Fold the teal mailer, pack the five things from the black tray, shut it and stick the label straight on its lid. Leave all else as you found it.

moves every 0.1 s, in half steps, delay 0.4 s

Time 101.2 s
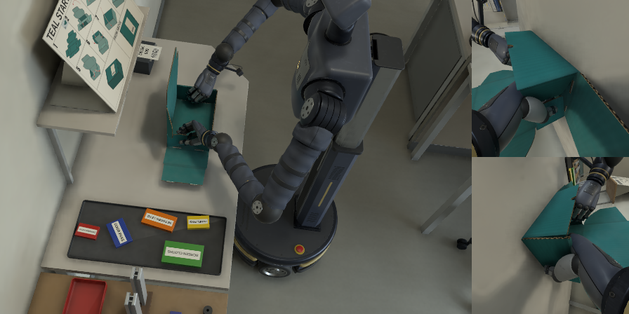C557 R494879564444583506491501400006t512535624i521555625m504556624r487558621l472555609e570802637 L485875510418558501489486402000t516462624i521448626m504452624r488456620l473453609e553825417

R500488493512510503500i500497499
hold
Rt500507498
R498498496
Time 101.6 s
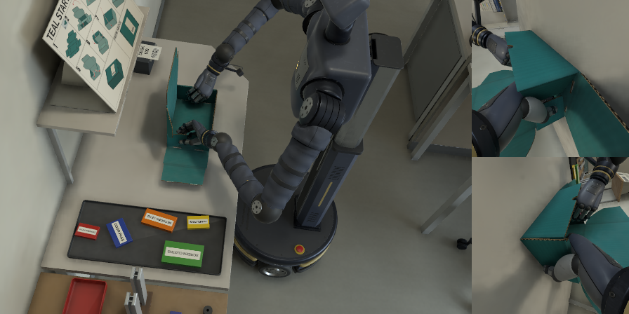C557 R494878564445582513488508401007t514535624i521555625m504557624r487558621l472555609e571804636 L485876510419558501489486402000t516462624i521448626m504452624r488456620l473453609e553825416

hold
Rt499507498
Rt499509497
R498498496t501520492i499490496m500497499r500498500l500499500
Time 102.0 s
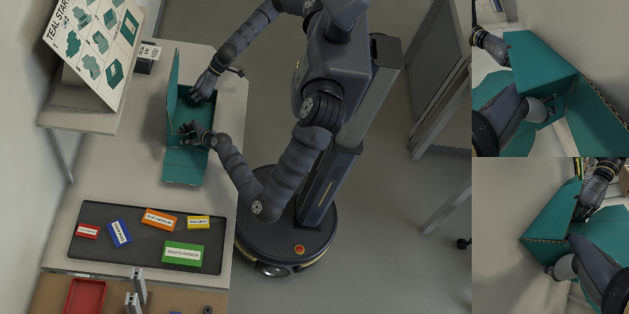C557 R495877564445581517485511402007t515535624i521556625m504557624r487558621l472555609e573807634 L485876510418558501489486402000t516462624i521448626m504452624r488456620l473453609e553825416

R498496496t503532484i499484492m500494497r500497499
R498494496499500502500t504537480i499480490m500492496r501496498
R498494496495496501500t504537480i498480490r501496499l501498499
R500496500490492501500
R498498508486490501500t504536481r500497499
R498498511488494500500i496480491r500497499
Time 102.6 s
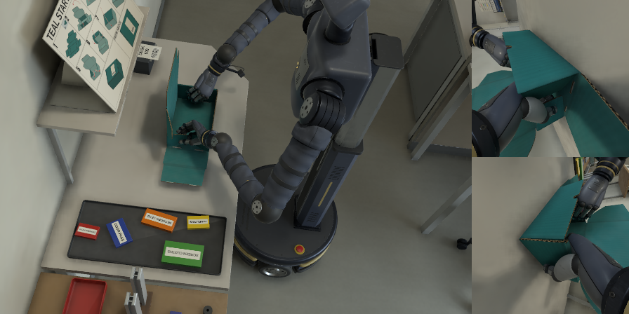C557 R494876564444581518485511402004t515537624i521555625m504556624r487556621l472555609e573807634 L485875510418558501489486402000t516462624i521448626m504452624r488457620l473453609e553825416

R498498508493498500500
hold
R499500502
Rt501536481i496480490r500496498l501497499
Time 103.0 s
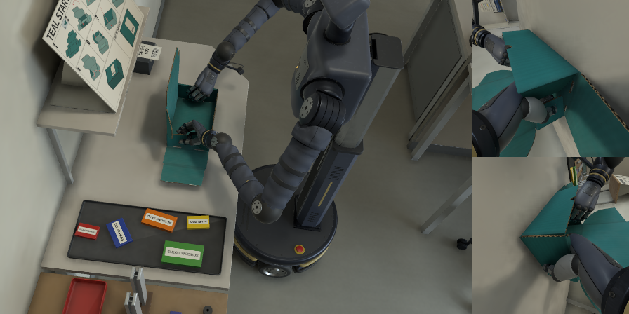C557 R494876565443582508491504401004t515537624i524555625m504556623r488556621l473555609e572803637 L485875510419558501488486402000t515462624i521448626m504452624r488456620l473453609e553825416

hold
Rt501535482i497481490m501493497
R499504497492494502500t500528487i499484493m501495498r501497499
R501512494485488502500t499523491i500487495m501497499l501498499
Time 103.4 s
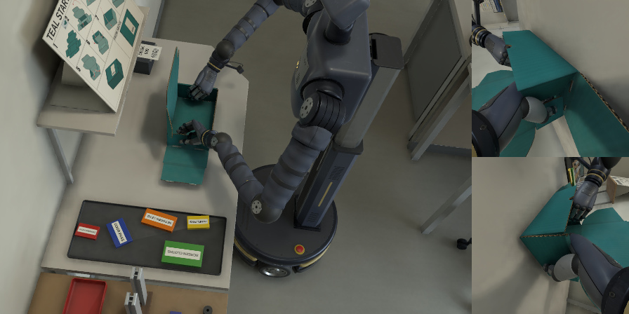C557 R494876565444582507491502400004t515537624i524555625m504556624r488556621l473555609e571801638 L485876510419558501488486402000t515462624i521448626m504452624r488456620l473453609e553825417

R498518499485490502500t498520492i501489496m500499499r500499500e470472503
R497518501488492505500t498519493i501491496m499500500e502506497
R504524500t498518493i500493497m500501500l501500500e511522493
R508528498501498503500t503517494m500499500l499500500e506516494
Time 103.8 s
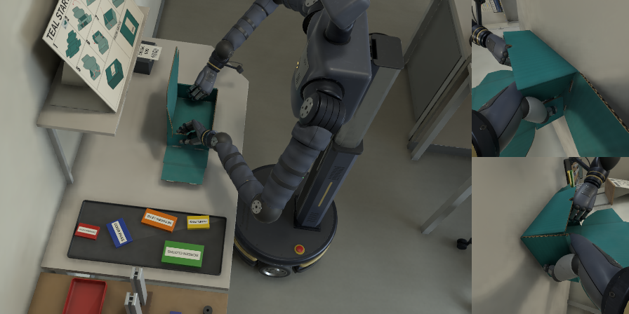C557 R494877565444583503494499400004t514536624i519554625m504555624r488555621l473555609e570800638 L485876510419558501488486402000t515462624i521448626m504452624r488456620l473453609e553825417

R508530495506500501500t504516495i500494498m500499500
R510532494504504500500t503515495i500494498m500499500e515530490
R510532492505502503500l500499500e512526491
R509530493506502501500t503514496
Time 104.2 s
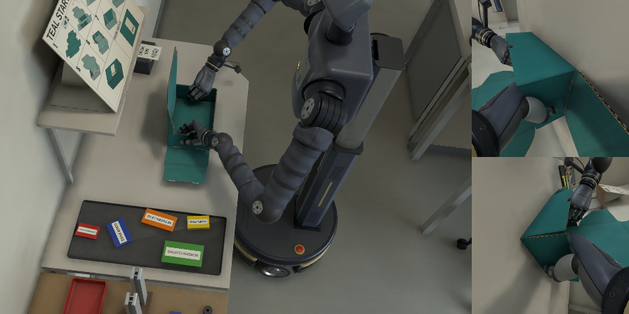C557 R493878565443582497496494400005t513535624i521554625m504556624r487555621l473556609e567797638 L486876510419558501489486402000t515462624i521448626m504451624r488456621l473453609e553825417

R505528496506502501500t504514496
hold
R505526499i499495498l500499500
hold
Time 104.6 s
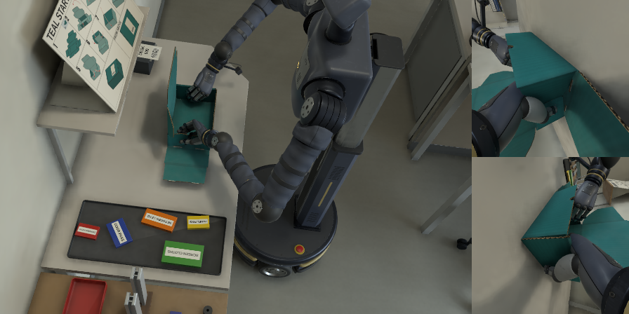C557 R494879565444583504492499400005t512535624i521554625m504556624r487556621l472556609e569800637 L486876510419558501489486402000t515462624i521448626m504452624r488456620l473453609e553825417

hold
Rl500499500
R504522500501498503500t506524491i500491496m500498499r500498499l501498499 L495510497t497482493i499515493m500502499r500502499
R503516502498496503500t508536483i499484492m500494497r501496499 L495508497t500501500i500501500m500501500r500501500
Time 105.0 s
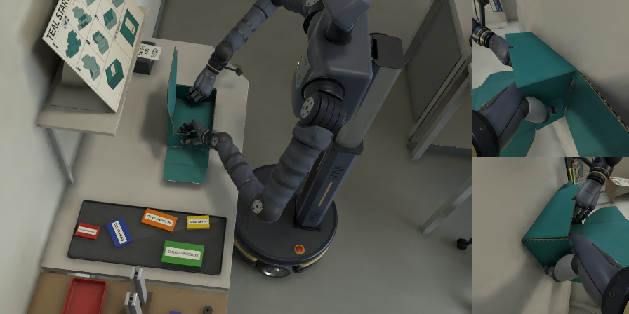C557 R494879565444583505491501400006t511534624i520553625m504555624r487555621l472555609e570802637 L486876510419558501489486402000t515462624i521448626m504452624r488456620l473453609e553825417

R502508504496494502500t508540479i499482491m500493496 L495504497t500501500i499498500m500498500r500498500l500498500
R502502504495492504500i500481491r501496499 L495502497t499502500i498497500m500496500r500496500l500497500
R500500507 L497498498t499502500i499496500m500495500r500496500l499496500
Rm501494497r500496498l500499500 L501496498t499507500i500490500m500489501r500493499l499488501
R507502500 L512482500t499517500i500483500m500487500r499477501l499479501
R505502499496498502500 L523460500t499527499i500483500m500477501r499473502l500473500
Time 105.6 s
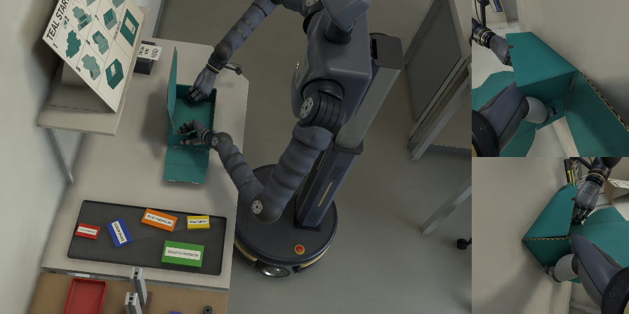C557 R494879565444583503493500400004t512535624i518553624m504554623r488554621l473554609e568799637 L486875510419558501489486402000t517464624i522447626m504451624r488456621l473453609e553825417

L531446500t500534498i500475500m500477501r500472502l499475500
R504502498 L533442499t500520499i500478499m500475500r500476500l499480499
L524442487502500492500t500507500m500484500r500483500l501488499
L507446460508496479500t500498501
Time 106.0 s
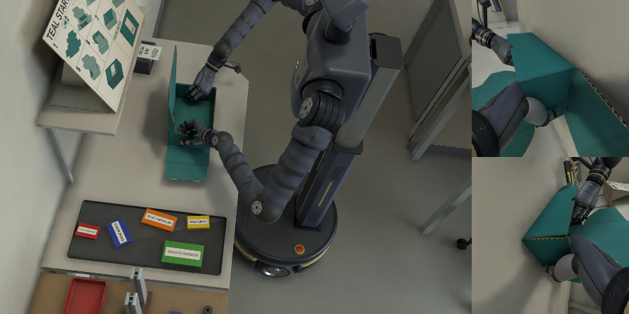C557 R493878566443582502495499400004t512536624i519554625m504554623r488555621l473554609e567797638 L486873510419558500489485402018t515472624i521437626m504441625r488446620l472440610e554825416

L495448441511492469500t500497501r500496500l501496499
L492450435511492465500
L480456439509492468500l500498499
L459466448509492473500
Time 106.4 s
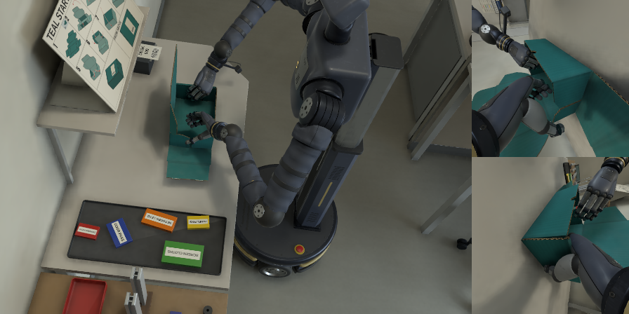C557 R494878566443582501496498400004t512536624i519554625m505555623r487555621l473554609e567797638 L493861509420560501488486402074t515500624i521411625m504412625r487412622l471411609e554821411

R500502500 L435480464507496481500
L420498483503498490500
L413510495l500498499
L411512496l499497499
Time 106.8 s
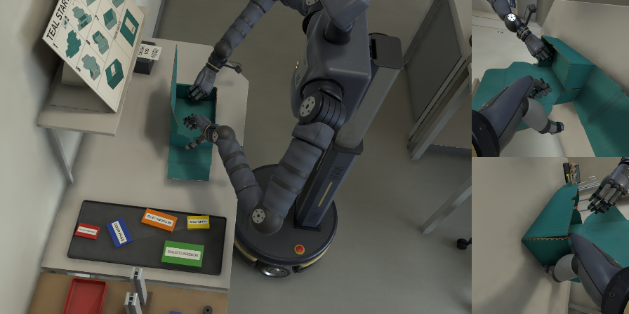C557 R494878566443582501496498400004t512536624i519554625m505555623r487555621l473555609e567796639 L492851496436577502492496400073t515497625i521409625m504410625r487409622l472409609e549806398

R501500498498498503500 L444506476
L504500442r500502500
Rt506538480i500479489l500499500 L545500417500500496500
L553506411504502486500
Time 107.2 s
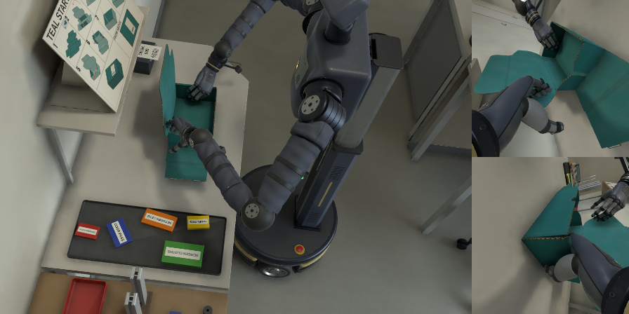C557 R494879566444583501495498400004t512535624i519553625m505554623r487554621l473554609e567797638 L476849491443582504494500400073t515497625i521409625m504409625r488407622l474411609e541799399

R502502501 L541518422507502476500
R501502510i499480490 L526528441508504470500
R500502516 L516532454511504465500
R501502517 L512532456513504463500
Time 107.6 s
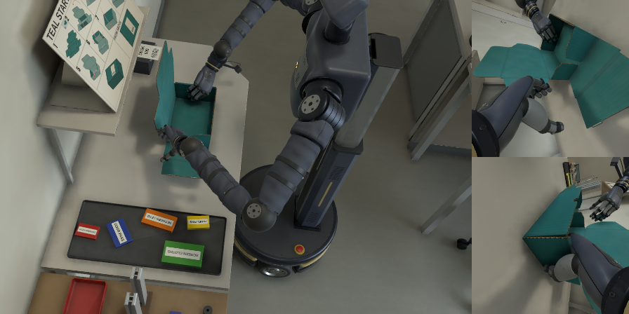C557 R494878566444583501495498400004t513536624i520554625m505554623r487554621l473553609e567796638 L473850480444583504494500400073t515497625i521409625m504409625r488409622l473409608e545794393

R501502517 L514534457511504465500
R501502517e494482506 L514534457511504465500
R501502514e500490504 L514536457511504462500
Rt505538480i500479489 L511534458510504464500
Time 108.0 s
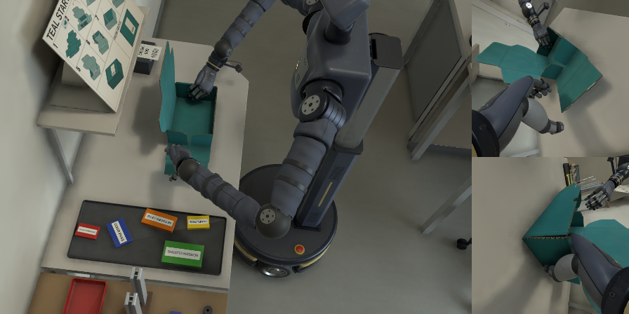C557 R494878567443582500496497400004t513536624i520554625m505554623r487554621l473553609e566795639 L481855466462592511492509401073t515497625i521409625m504409625r488409622l473409608e551788388

L509526468509504473500
hold
L501504498
hold
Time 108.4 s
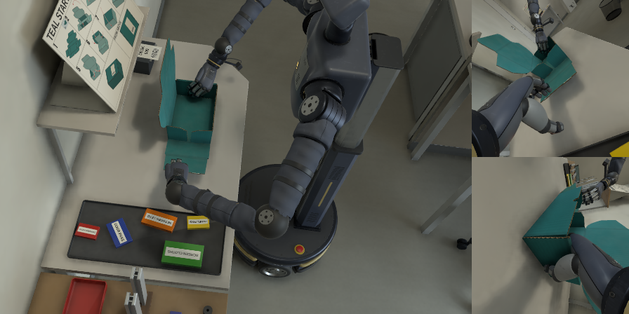C557 R494878571443582500496497400004t513536624i519554625m505554623r487554621l473553609e565791640 L485863456489597520493520402073t515497625i521409625m504409625r488409622l473409608e549792390

hold
Rt504537481m500494498 L499532513510500499500
L498560527520502498500e486546536
L502546543520502498500e487540534
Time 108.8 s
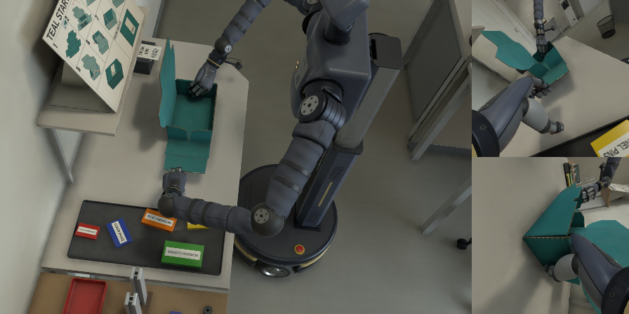C557 R494878571443582500496497400004t513536624i520554625m505554623r487554621l473553609e565791640 L486867452501597525494525403073t515497625i521409625m504409625r488409622l473409608e548795392

L501508554516500500500
L503480553522500499500
Rt504539480i499482491m500496498l501499499 L505464550529500498500m499494500
R506500482499496502500 L506460552533500496500m499493500r500499500
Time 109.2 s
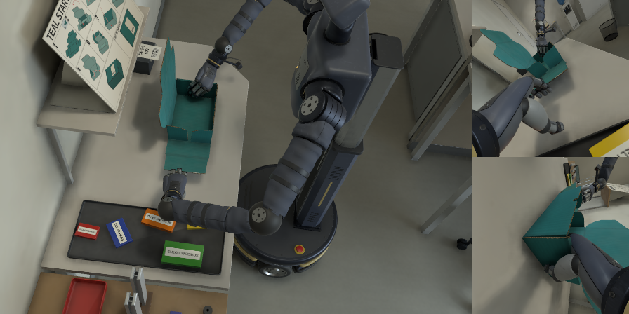C557 R494878571443582500496497400004t513536624i520554625m504554624r487554621l473553609e565791640 L487873455502595532494532405073t515497625i521409625m504409625r488409622l473409608e546800396

R505500484503496502500 L503462558533500496500
R502502489506498501500 L503464562529500498500m500498500
R501502494508500502500 L505470570526500499500
R501502494508500502500 L505478573522500499500
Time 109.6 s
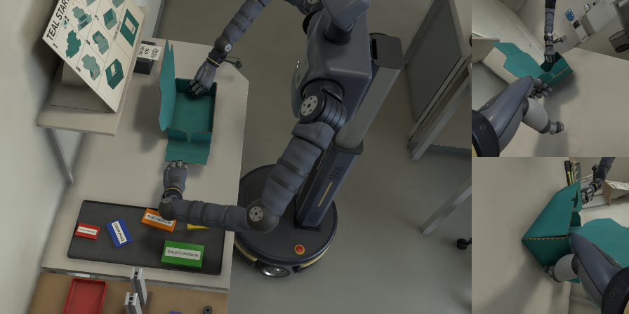C557 R494879572444583502495498400004t512535624i521553624m504554624r487554621l473554609e565791641 L487870466502588548494548413072t515497625i521409625m504412625r488409622l473409608e546805399

R500502496506500501500 L505486573517500499500e505542538
L504496572517500499500e507548546
L505502570519500500500
Ri499480490m500494497 L504508563524500498500m499500500
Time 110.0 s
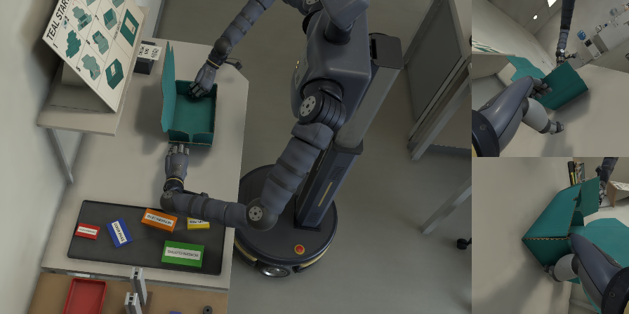C557 R494879571444583505496503400004t512535624i521554625m504554624r487554621l473553609e568795640 L488862480504574567495567426074t515497625i521409625m504408625r488409622l473409608e547811404

L503512558529500498500e505550573
L502514555532500498500e509552587
L504514551532500498500e503542585
R499500502 L503510534520500498500m501499501e500522556
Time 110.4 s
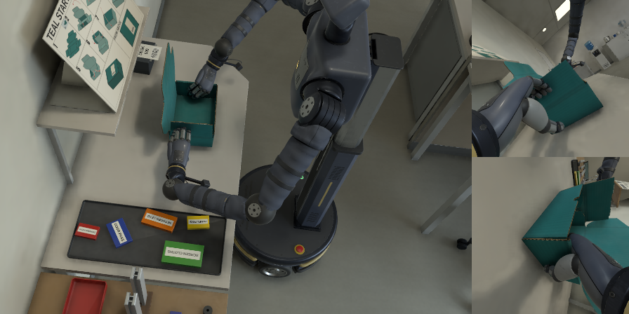C557 R494879570444582507496506400004t512535624i521554625m504554624r487554621l473553609e569796639 L489860497505564576495577436074t515497625i521409625m504408625r488409622l473409608e547820413

L502506515
L501502503
hold
L502502501497500501500t500497500i500506501m500504500r500504500l499505501
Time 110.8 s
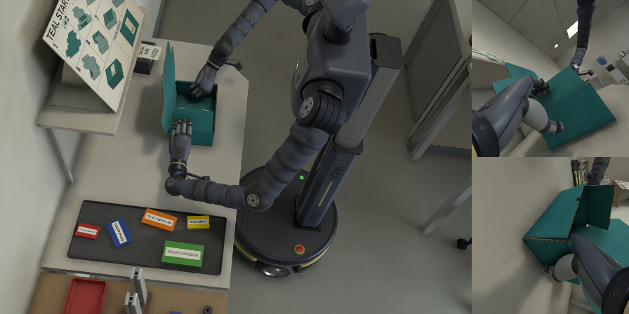C557 R494879570444582507496506400004t512535624i519554625m504554624r487553621l473553608e569796639 L489861509505544590497590456073t515497625i521409625m503410625r488409622l473409608e548830430

L509504508487498502500t500496500m500505500r500505500
L516508512476494502500t500496500i500506500r500505500l499504500
L513510513469494500500t500496500i500503500m500505500r500505500l499499499
L506510513467498501500t500496500i500504500m500505500r500505500
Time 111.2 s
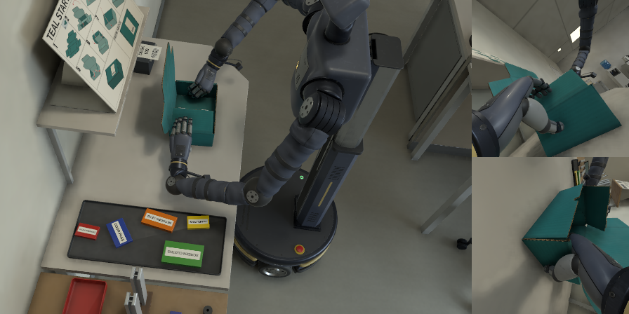C557 R494879570444582507496506400004t512535624i519553625m504554624r487554621l473553608e569796639 L490862510506541591498591459073t515497625i521409625m504409626r488409622l473409608e548831433

L500512512464500502500t500501500i500505500m500505500r500505500l499497498
R498500499t504538480i500479489l499500500 L498516511461500503500t500494500i500504500m501502500l499500498
L501518510458500501500t500494500i500502500r500501500e470468468
L501518510453500500500t500492500i500503500m500501500r500502500l500503498
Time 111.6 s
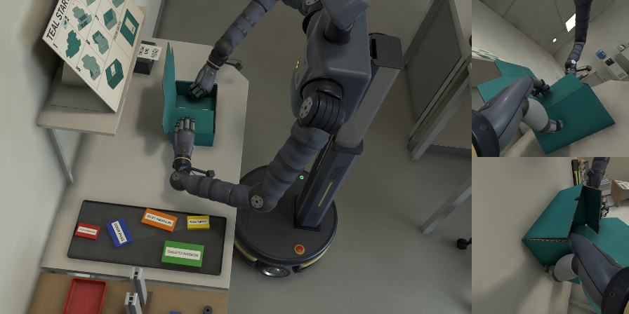C557 R494879570444582507496506400004t512535624i519553625m504554624r487554621l473553608e569796639 L492863512502554584499584446065t515493625i521415625m504412625r488415622l473417611e552830427

L500520512448500502500t500494500i500505500m500503500r500504500l500503499
L498520511447500503500i500507500m500504500l500503500
L499518506457500502500t500495499i500507499m500504499r500501500l500503500
L500516500469500500500t500495499i500507499m500503499r500501500l500503500
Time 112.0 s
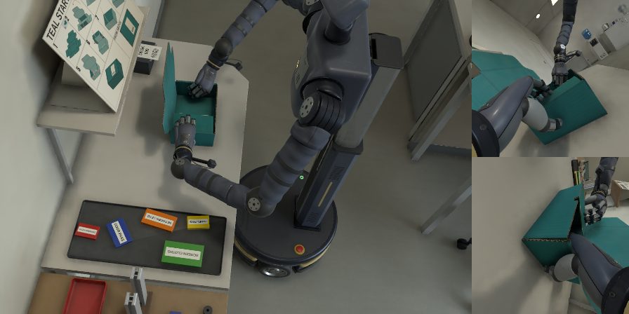C557 R494879570443582507496506400004t512535624i520553625m504554624r487554621l473553609e568796639 L492867514502576564498565424057t515489625i521418625m504415625r488419622l473418610e548825421

L499514497474500501500t500495500m500503500l500504500
L498514499474500501500t500496500i500505500m500503500
Ri499480490r501497499l501499500 L498512499474500501500t500496499m500503500r500501500l500503500
L501508498478500501500t500496499i500504500m500503500l500503500
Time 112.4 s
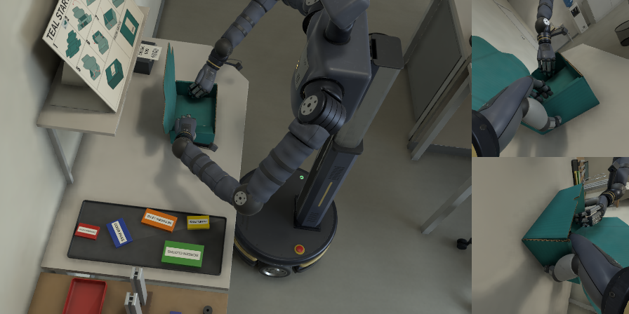C557 R494879570443582507496506400004t512535624i520553625m504554624r487554621l473553609e569796639 L492872515501594533497533406048t515484624i521422625m504419625r488422622l473421609e537816418

L499504497486500501500t500496499i500504500m500503500l500503500
L500500496493500500500t500496500i500505500m500503500r500501500
L500500493496500500500t500495500i500505500m500503500l500502500
L500500493496500500500t500494499i500506499m500503499r500502500l500502500e492490498
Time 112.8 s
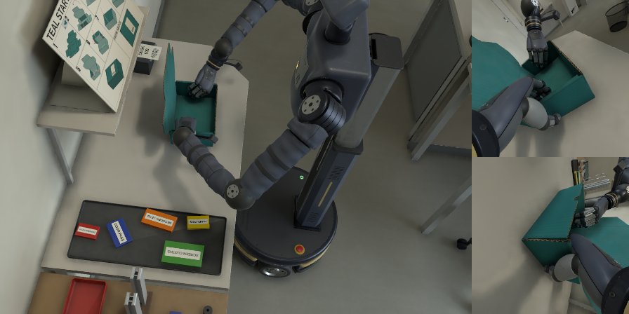C557 R494879570443582507496506400004t512535624i520553625m504554624r488554621l473553609e568796639 L492875514500599514497514401039t515479624i521426625m504423625r488423622l473425609e531812420

L499500495495500501500t500493499i500508499m500504500l500503500
L499498495493500500500t501493499i500509499m500504500r500502500l500503500
L500498496494500499500t501493499m500504500r500502500
L500498496493500503500t501492498i500510498m500505499l500503500
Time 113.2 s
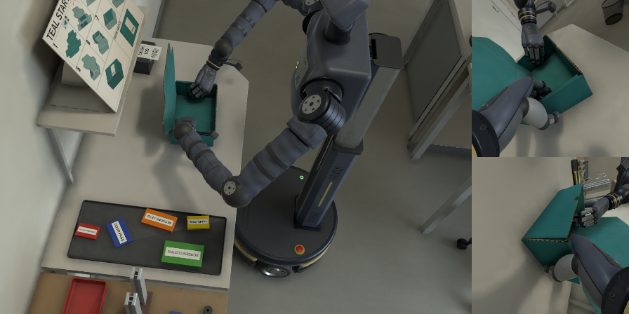C557 R494879570443582507496506400004t512535624i521553625m504554624r488554621l473553609e569796639 L492875513500600506497506400032t515474623i521428625m504426625r488424622l473428609e529811421

Rt503537481 L502500497492500514500t500491498i500512498m500505499r500502499l500503500
L505502499492498525500t500490497i499513497m500506499r500502499l500503500
L507502500493498531500t501489497i499513497m500506499r500502500l500502500
L505504499494498534500t501487496
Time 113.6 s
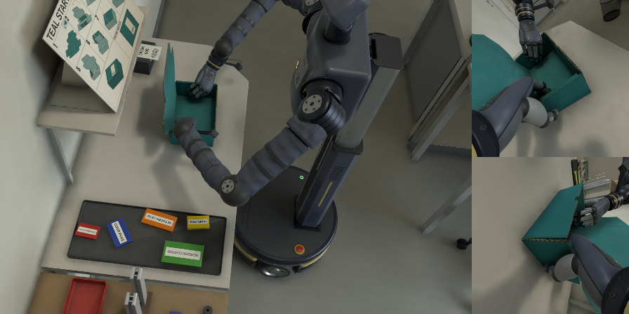C557 R494879570443582507496506400004t512536624i521554625m504554624r488554621l473553609e569797639 L492875512500600502497502400024t516469623i521430626m504430625r488426622l473432609e528809421

L504504500494498534500t502485495i500513496r500501500
L504506500492498533500t502484494r500502500
L504506500492498533500t502482494i499514497r500502500
L504508500492496533500t503481493m500504498r500502500
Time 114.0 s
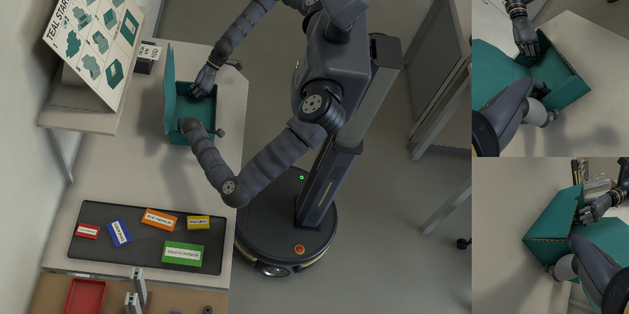C557 R494879570443582507496506400004t512536624i521554625m504554624r488554621l473553609e569797639 L492875512484599497498496400022t515468623i521432626m504432625r488428621l473435609e529809419

L504508500492496533500t503479492i499514496m500504498r500502500
L504508500492498533500
L503504499497500521500t504477491i499515496r500503500
L500502496503504507500t504475490
